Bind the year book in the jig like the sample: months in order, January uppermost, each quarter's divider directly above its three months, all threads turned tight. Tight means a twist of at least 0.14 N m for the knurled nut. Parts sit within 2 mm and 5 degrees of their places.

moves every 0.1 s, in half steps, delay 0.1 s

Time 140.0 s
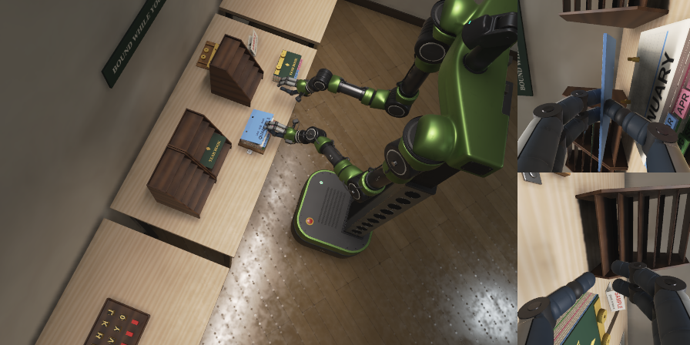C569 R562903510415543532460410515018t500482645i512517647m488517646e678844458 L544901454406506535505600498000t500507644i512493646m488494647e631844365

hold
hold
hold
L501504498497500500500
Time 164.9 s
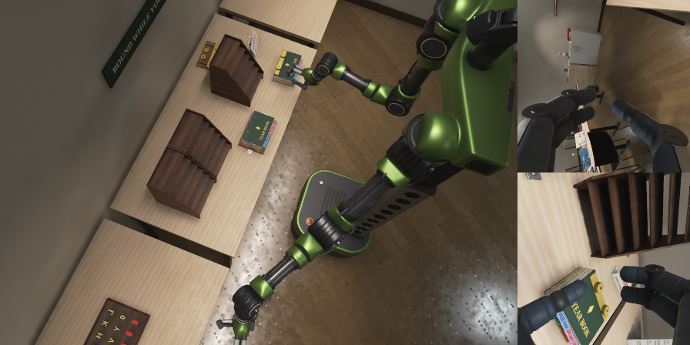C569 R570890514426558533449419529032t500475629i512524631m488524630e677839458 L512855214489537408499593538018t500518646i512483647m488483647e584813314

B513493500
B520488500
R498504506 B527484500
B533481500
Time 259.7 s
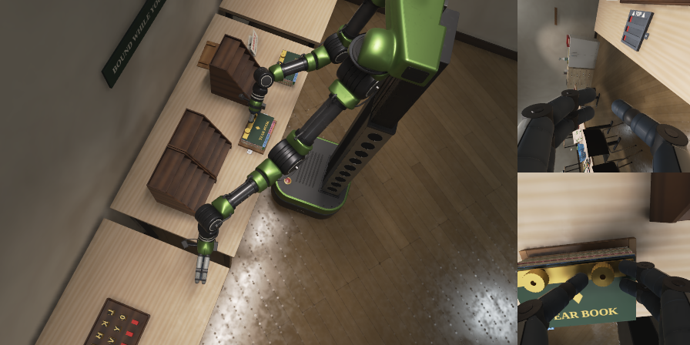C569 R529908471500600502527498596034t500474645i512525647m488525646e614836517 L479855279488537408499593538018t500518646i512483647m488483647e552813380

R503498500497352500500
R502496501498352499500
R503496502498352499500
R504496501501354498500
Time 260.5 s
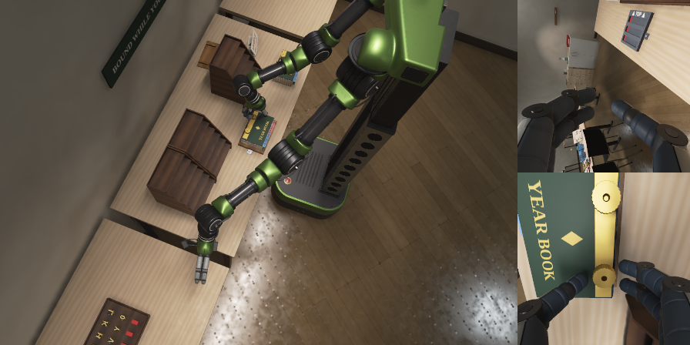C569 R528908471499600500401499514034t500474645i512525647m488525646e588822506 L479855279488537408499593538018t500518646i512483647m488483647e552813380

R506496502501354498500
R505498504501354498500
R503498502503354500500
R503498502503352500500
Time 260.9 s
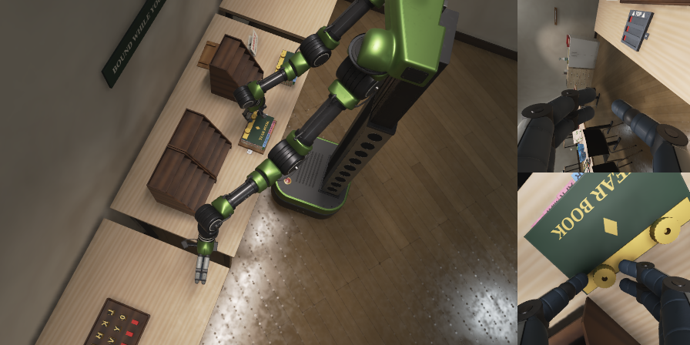C569 R528908471499600499424499435034t500474645i512525647m488525646e585818499 L479855279488537408499593538018t500518646i512483647m488483647e552813380

R503496502503352500500
R503496502503352500500
R503498502502354501500
R503498502502354501500
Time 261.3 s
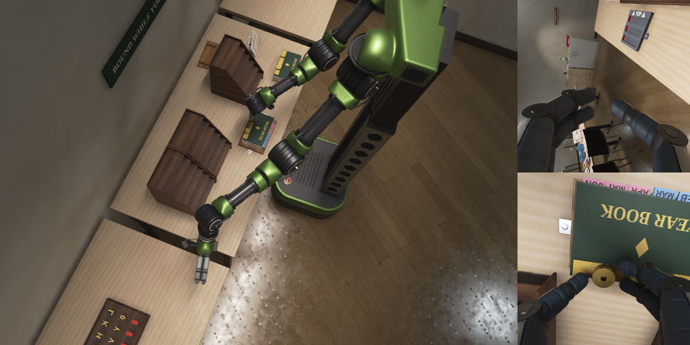C569 R528908471500600499499499400034t500474645i512525647m488525646e595824499 L479855279488537408499593538018t500518646i512483647m488483647e552813380

R503498502502354501500
R503498502502352501500
R503498502500352503500
R503498502500354503500t500501500i500497499m500499500
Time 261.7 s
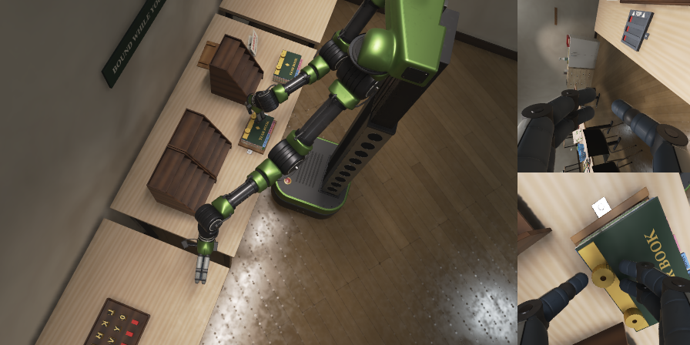C569 R528908471501600500575499434034t500474645i512525647m488525646e609832506 L479855279488537408499593538018t500518646i512483647m488483647e552813380

R502498501500360503500t500509500i500494499m500490500
R500500503500370503500t500511500m500489500
R499500502498388503500i500495500m500495500
R499500502498426503500t500498500i500496500m500495500
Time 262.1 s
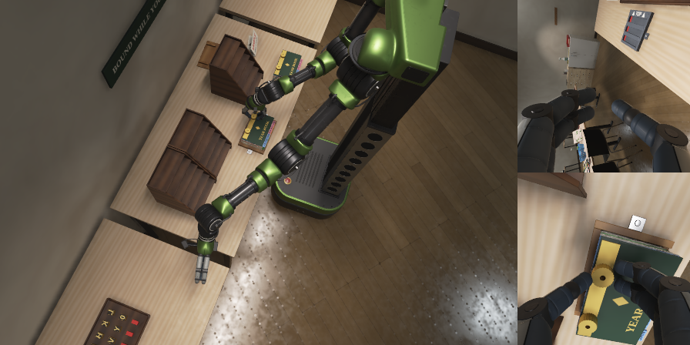C569 R528908471501600501600499508022t500480646i512520646m488517647e618837514 L479855279488537408499593538018t500518646i512483647m488483647e552813380

Ri500496500
Ri500496500m500499500
Rt500506499i500499500m500498499
Rt500511497i500496498m500495498
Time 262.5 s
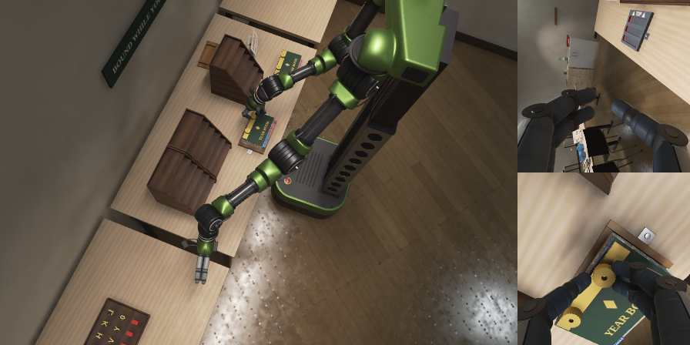C569 R528908471500600500595500531022t500477646i512517647m488516647e620837517 L479855279488537408499593538018t500518646i512483647m488483647e552813380

Rt500515496i500493497m500492497
Ri500492497m500491497
R503498502500512500500
R506500502500546500500
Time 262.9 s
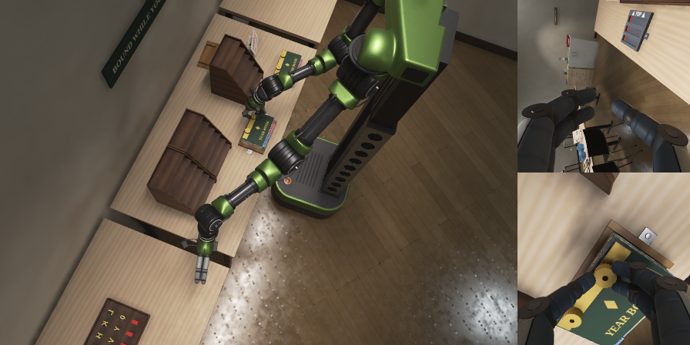C569 R528908471500600500595500531017t500482645i512517646m488516646e620837517 L479855279488537408499593538018t500518646i512483647m488483647e552813380

R506500502500580500500i500492497
R506500502500612500500t500511496
R505500504500630500500
R503500502502642501500
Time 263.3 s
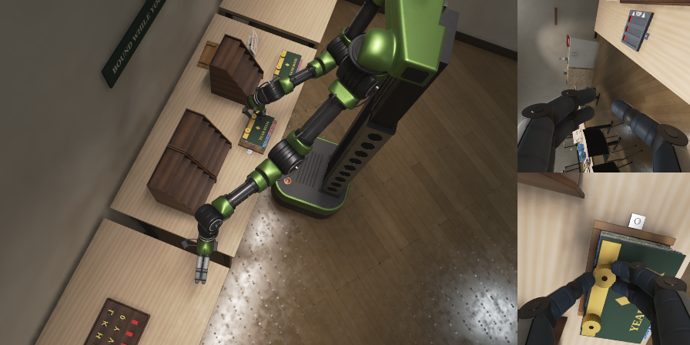C569 R528908471501600500599499485016t500482645i512516646m488515646e618837514 L479855279488537408499593538018t500518646i512483647m488483647e552813380

R503500502502646501500
R503500502502648501500
R503500502502648501500
R504500501503648500500
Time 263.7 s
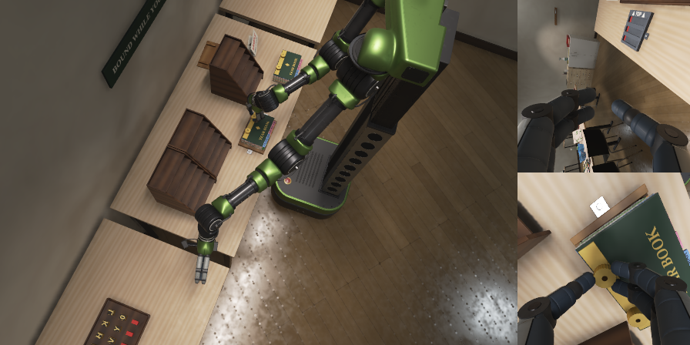C569 R528908471500600499555499417016t500482645i512516646m488515646e609832506 L479855279488537408499593538018t500518646i512483647m488483647e552813380

R504500501501648498500
R504498501501648498500
R504498501500648497500
R504498501500648497500
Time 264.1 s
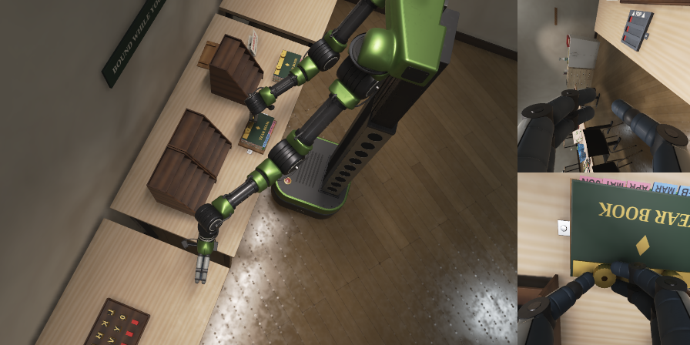C569 R528909471499600499484499401016t500482645i512516646m488515646e595824499 L479855279488537408499593538018t500518646i512483647m488483647e552813380

R504498501500648497500
R504498501500648497500
R503498500500650497500
R503500500498650499500
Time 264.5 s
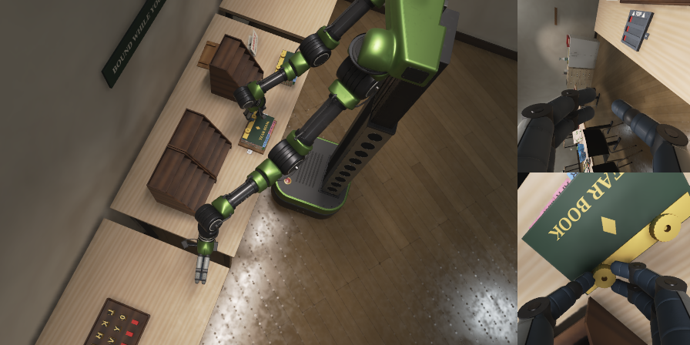C569 R529909471499600501415499447016t500482645i512516646m488515646e585818499 L479855279488537408499593538018t500518646i512483647m488483647e552813380

R503500500497650500500i500494499
R503500500496648499500
R503498500496648499500
R503500500496648499500
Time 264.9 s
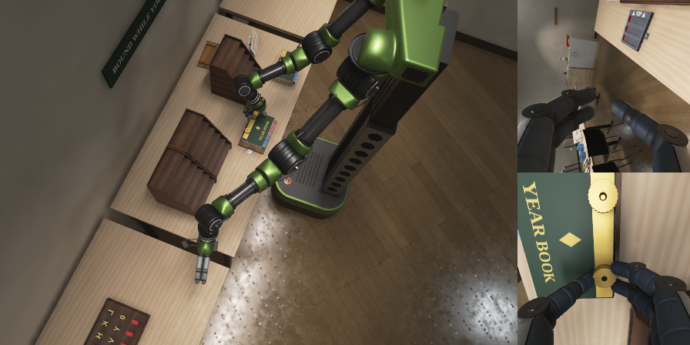C569 R529909471499600502404498529016t500482645i512516646m488515646e588822506 L479855279488537408499593538018t500518646i512483647m488483647e552813380

R501500498497648500500
R501500498497650500500
R500500500496650502500
R502500501496650502500
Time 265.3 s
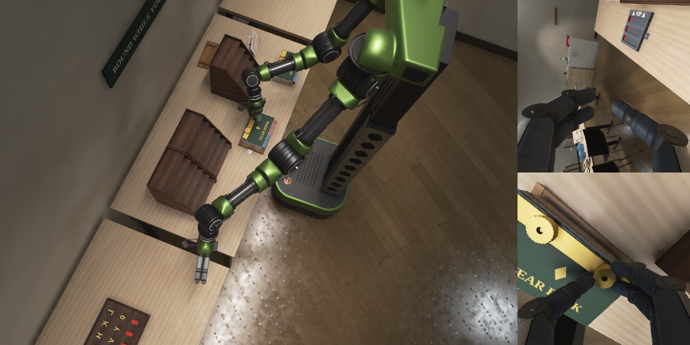C569 R528909471500600502469498595016t500482645i512516646m488515646e600831513 L479855279488537408499593538018t500518646i512483647m488483647e552813380

R502500501498648503500
R502500501498642503500
R502500501498632503500
R502500501496612505500t500508498i500496499m500494498
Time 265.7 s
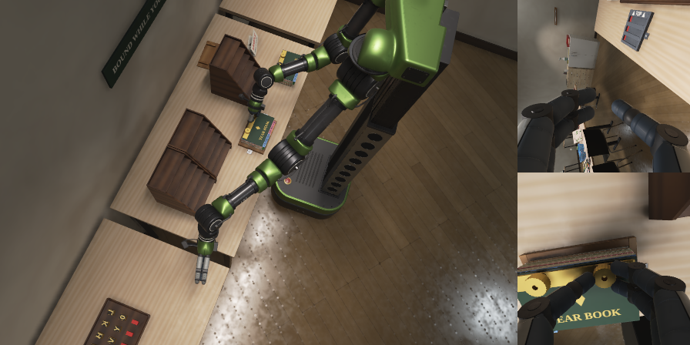C569 R528909471501600502550498587016t500482645i512516646m488515646e614836517 L479855279488537408499593538018t500518646i512483647m488483647e552813380

R502500501498572503500t500502500i500499500m500499500
Rt500499500i500501500m500501500
R502500501500512503500t500498500i500502500m500502500
Rt500496500i500504500m500503500
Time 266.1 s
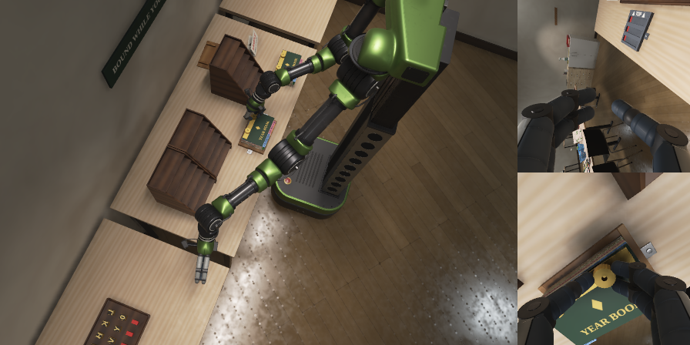C569 R528909471501600500580500560019t500480646i512517647m488516647e619837518 L479855279488537408499593538018t500518646i512483647m488483647e552813380

Rt500495500i500506500m500507500
Rt500494500i500506500m500508500
Rt500497500i500505500
Rt500498500
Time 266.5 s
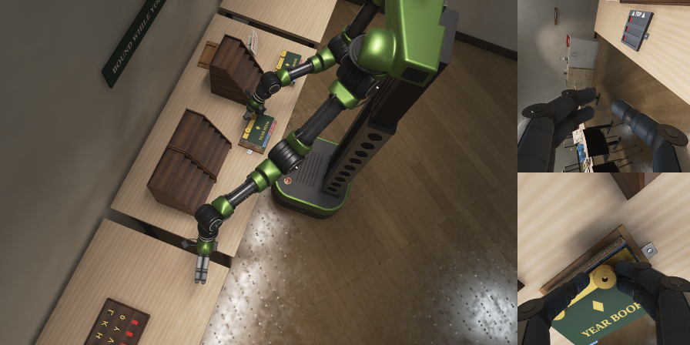C569 R528909471500600501581500559029t500476646i512522647m488522647e620837518 L479855279488537408499593538018t500518646i512483647m488483647e552813380

R504498501500472500500
R504496501500434500500
R502496501500400500500
R502496501498376499500
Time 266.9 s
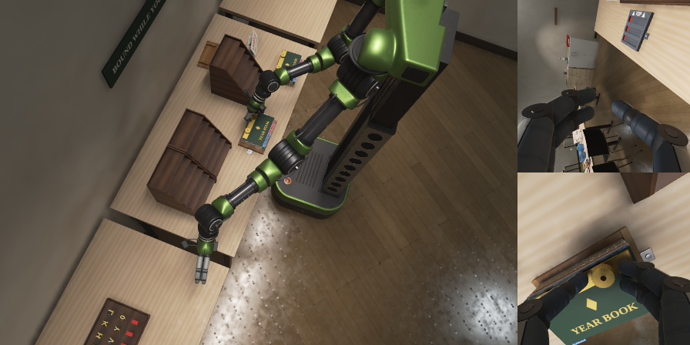C569 R529909471500600501566499575034t500474646i512525647m488525647e619837518 L479855279488537408499593538018t500518646i512483647m488483647e552813380

R500496500498362499500
R501496498497354500500
R501496498497352500500
R501496498497352500500
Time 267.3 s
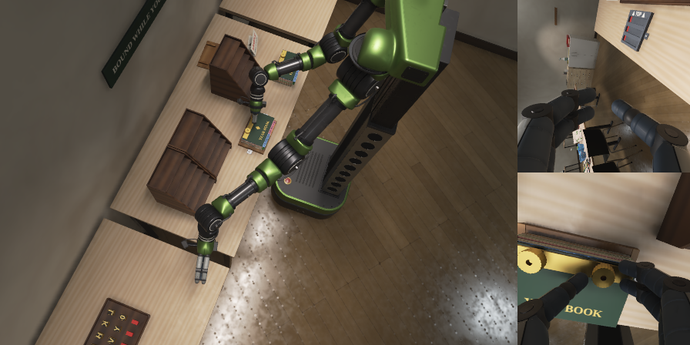C569 R529909471500600502505498600034t500474646i512525647m488525647e609834516 L479855279488537408499593538018t500518646i512483647m488483647e552813380

R503496500498352499500
R504496501500352497500
R504496501501354498500
R503496502501354498500
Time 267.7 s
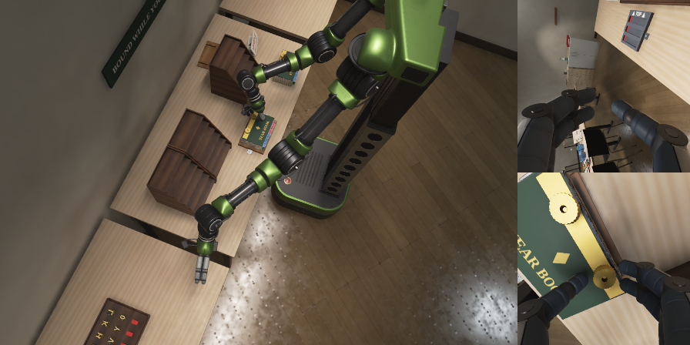C569 R528909471499600500420499561034t500474646i512525647m488525647e595827511 L479855279488537408499593538018t500518646i512483647m488483647e552813380

R504496501501354498500
R506496502501352498500
R506496502501352498500
R506498502501352498500
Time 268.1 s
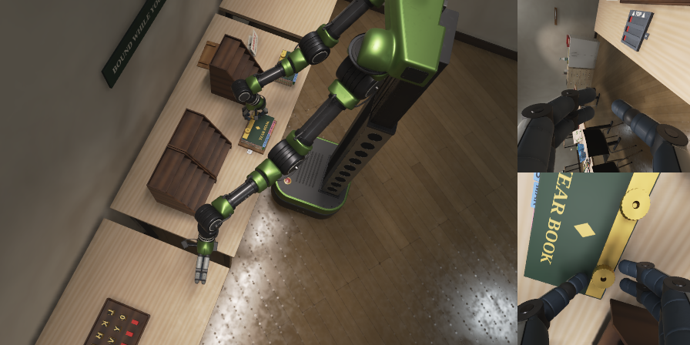C569 R528909471499600500402499480034t500474646i512525647m488525647e585819502 L479855279488537408499593538018t500518646i512483647m488483647e552813380

R503496502501354498500
R503498502503354500500
R503498502503354500500
R503498502502352501500
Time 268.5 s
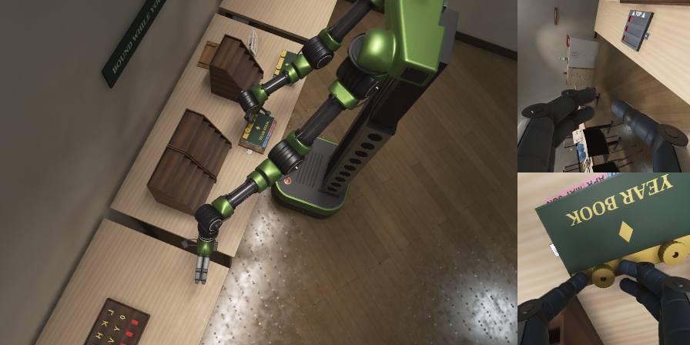C569 R528908471500600499441499419034t500474646i512525647m488525647e588820498 L479855279488537408499593538018t500518646i512483647m488483647e552813380

R503498502502352501500
R504498505502354501500
R503498502502354501500
R503498502502354501500
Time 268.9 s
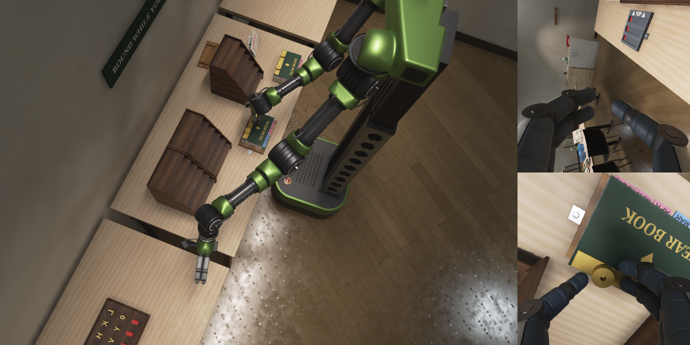C569 R528909471500600499523499403034t500474646i512525647m488525647e601828501 L479855279488537408499593538018t500518646i512483647m488483647e552813380

R502498501502352501500
R503498502500352503500
R502498501500356503500t500507500i500493500m500493500
R502498501499366504500t500502500i500499500m500499500
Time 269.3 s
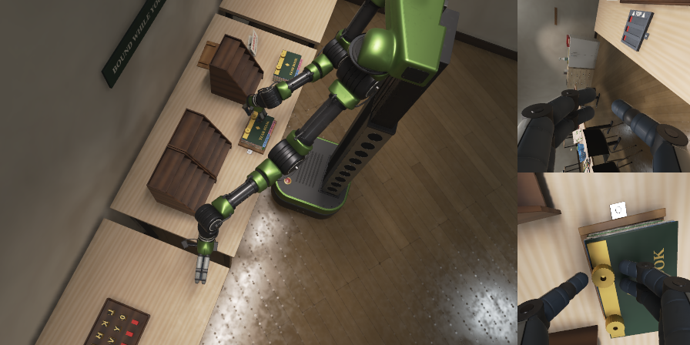C569 R528909471502600500593499463034t500474646i512525647m488525647e614835510 L479855279488537408499593538018t500518646i512483647m488483647e552813380

R500500500498378503500t500505499i500496499m500496499
R499498502498412503500t500505500i500495500m500495500
R499498502498450503500i500495500m500495500
Rt500504500m500496500
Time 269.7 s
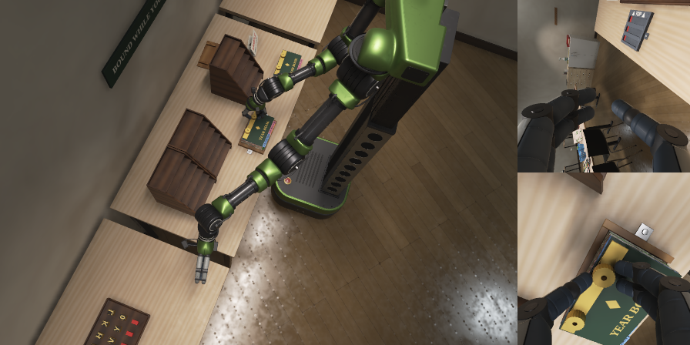C569 R528909471500600500597500526023t500480645i512519646m488520646e620837516 L479855279488537408499593538018t500518646i512483647m488483647e552813380

Rt500499500i500501500m500495500
Rt500505498i500497499m500497499
Rt500509497i500493498m500495498
R503500502500514500500t500508497i500494498m500497498
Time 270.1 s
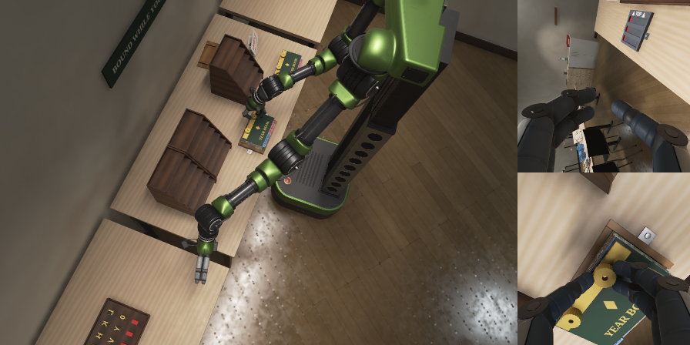C569 R528909471500600500595500531019t500481645i512518646m488516647e620837517 L479855279488537408499593538018t500518646i512483647m488483647e552813380

R503500502500548500500t500508497m500496498
R503500502500584500500
R505500504500614500500t500509497i500494498m500495498
R503498502500632500500t500510496m500494498
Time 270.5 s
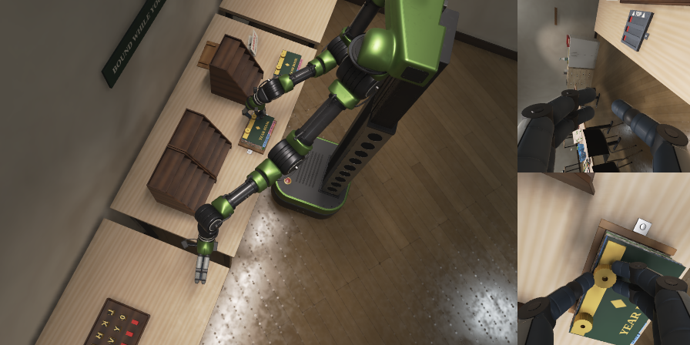C569 R528909471501600500600499502018t500482645i512517646m488516646e619837516 L479855279488537408499593538018t500518646i512483647m488483647e552813380

R503498502502644501500t500512496i500493498
R503498502502648501500
R503498502502648501500t500511496
R504498501503648500500
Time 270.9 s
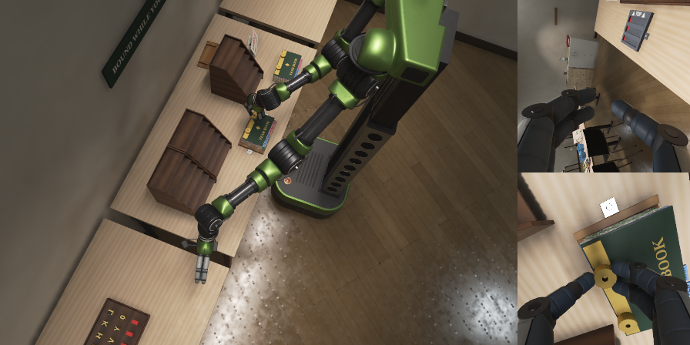C569 R528909471500600499570499429017t500482645i512517646m488516646e612834508 L479855279488537408499593538018t500518646i512483647m488483647e552813380

R504498501503648500500
R503498500501648498500
R503498500501648498500
R503498500501648498500
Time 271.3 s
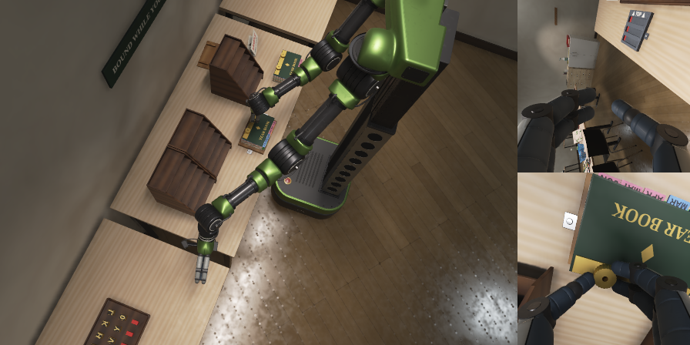C569 R528909471499600499492499400017t500482645i512517646m488516645e598826500 L479855279488537408499593538018t500518646i512483647m488483647e552813380

R504498498500648497500
R503498500500648497500
R503498500500648497500
R503498500498648499500
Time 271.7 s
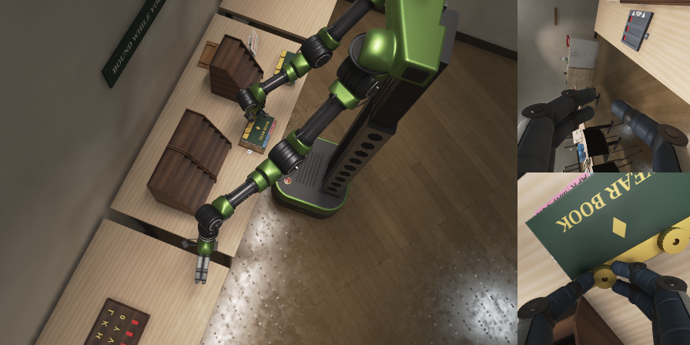C569 R529909471499600500420499440017t500482645i512516646m488515645e586818498 L479855279488537408499593538018t500518646i512483647m488483647e552813380

R503498500498650499500
R503498500497650498500
R501498498496648499500
R501498498496648499500
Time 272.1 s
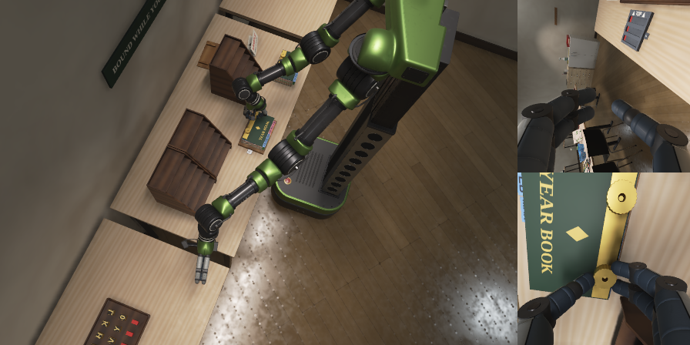C569 R529909471499600501401499510017t500482645i512517646m488516645e586820504 L479855279488537408499593538018t500518646i512483647m488483647e552813380

R501498498497648500500
R500498500497650500500
R502498501497650500500
R502498501496650502500
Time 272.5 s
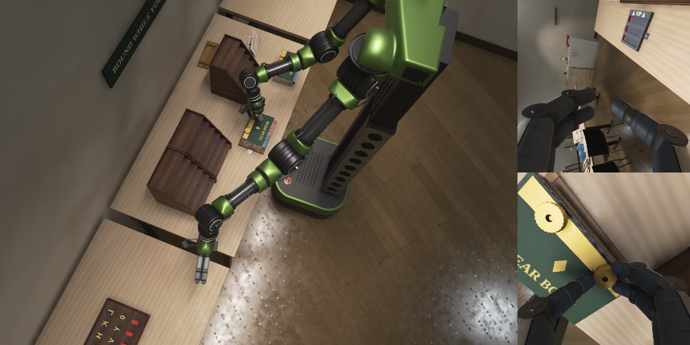C569 R529909471500600502451498587017t500482645i512517646m488516646e597829512 L479855279488537408499593538018t500518646i512483647m488483647e552813380

R502498501496648502500
R502498501498648503500
R500498503498640503500
R502498501498632503500
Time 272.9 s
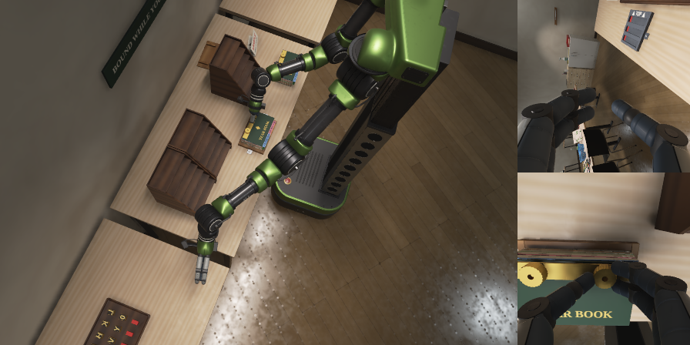C569 R528909471501600502534498594017t500482645i512517646m488516646e612835517 L479855279488537408499593538018t500518646i512483647m488483647e552813380

R502498501496608505500t500507498i500496499m500497499
R502498501498570503500t500501500i500499500m500499500
Rt500499500i500501500m500501500
Rt500497500i500502500m500502500
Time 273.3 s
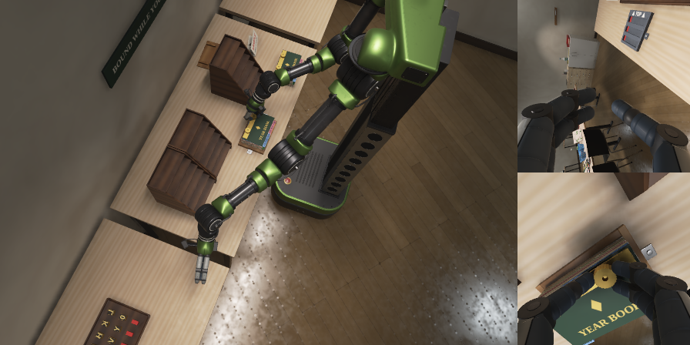C569 R528909471501600500578499563018t500482645i512517646m488516646e619837518 L479855279488537408499593538018t500518646i512483647m488483647e552813380

Rt500497500i500504500m500504500
Rt500495500i500506500m500506500
Rt500495500m500506500
Ri500504500
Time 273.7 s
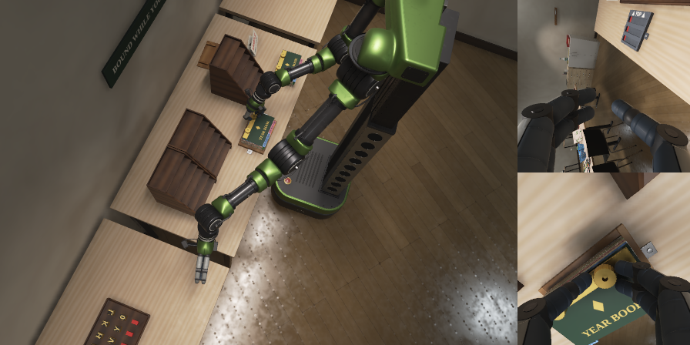C569 R528909471500600500581500559027t500477645i512522646m488521646e619837518 L479855279488537408499593538018t500518646i512483647m488483647e552813380

R503498500500496500500
R504498501500468500500m500502500
R503496500500430500500
R502496501500396500500
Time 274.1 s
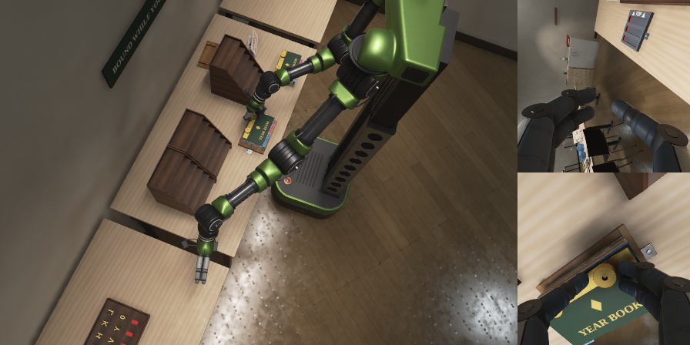C569 R528909471501600500575499566033t500474645i512525646m488524646e619837518 L479855279488537408499593538018t500518646i512483647m488483647e552813380

R500496500499374502500
R500496500499362502500
R501498498497356500500
R501496498497354500500
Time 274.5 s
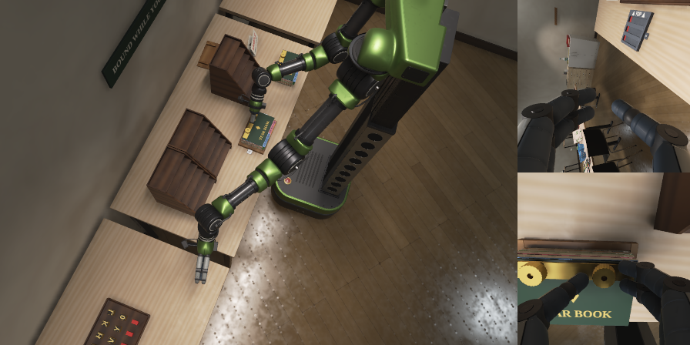C569 R529909471500600502513498599033t500474645i512525646m488525646e612835517 L479855279488537408499593538018t500518646i512483647m488483647e552813380

R503496500497354500500
R503496500498354499500
R504496501500354497500
R504496501500354497500
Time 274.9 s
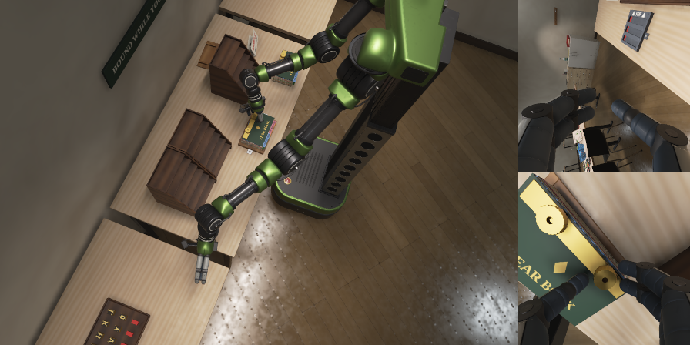C569 R528909471499600500434499576033t500474645i512525646m488525646e598829513 L479855279488537408499593538018t500518646i512483647m488483647e552813380

R504496501501354498500
R504496501501354498500
R505496504501354498500
R505496504501354498500
